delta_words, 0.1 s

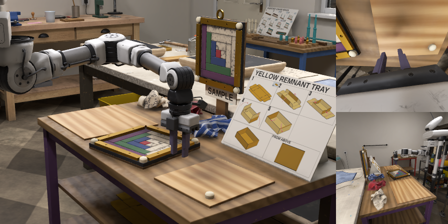R 37 547 1460, 0 100 0, 76 0 -65, 32. Base. Camera 642, 0 28 96, 100 0 0

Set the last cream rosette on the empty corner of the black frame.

R right 40 down 6 near 37 tipaway 0 B500500500
